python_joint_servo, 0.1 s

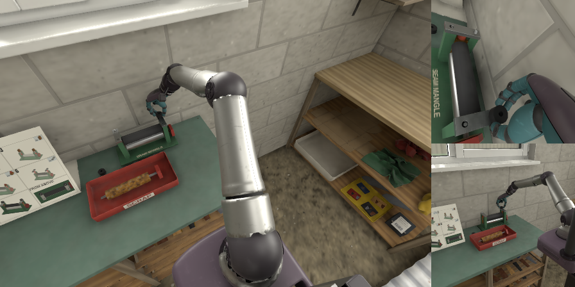R joints 19 64 26 52 11 48 -66, 750 12 158, 0 0 -100, 65 76 0, 25, tips 15 26 125, 24 66 126, 6 66 125, -10 40 66, -21 39 59. Torso joints 763. Base. Camera 11 117 803, 55 -30 -78, -47 -88 0
arm.servo_j([0.329, 1.116, 0.461, 0.900, 0.191, 0.829, -1.160])
arm.gripper.move(0.025)
arm.move_thumb(0.015, 0.026, 0.125)
arm.move_index(0.024, 0.066, 0.126)
arm.move_middle(0.006, 0.066, 0.125)
arm.move_ring(-0.010, 0.040, 0.066)
arm.move_little(-0.021, 0.039, 0.059)
torso.move(0.763)
base.move(0.000, 0.000, 0.000)

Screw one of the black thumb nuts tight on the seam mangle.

arm.servo_j([0.321, 1.087, 0.436, 0.949, 0.200, 0.762, -1.091])
arm.gripper.move(0.008)
arm.move_thumb(0.016, 0.036, 0.123)
arm.move_index(0.024, 0.061, 0.125)
arm.move_middle(0.006, 0.062, 0.124)
arm.move_little(-0.021, 0.040, 0.059)
